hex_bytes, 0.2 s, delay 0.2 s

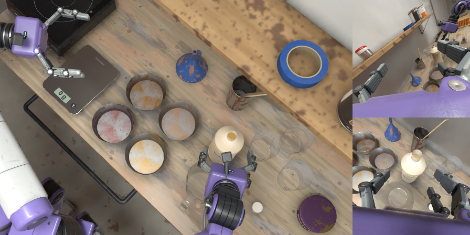R 186 1067 236, 15 74 65, 97 0 -24, 109. L -184 873 472, 99 7 -8, -10 30 -95, 128. Camera 2148, 4 95 31, 100 -4 0

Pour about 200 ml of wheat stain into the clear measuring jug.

7FC8018268008008002708008007FF800800800000
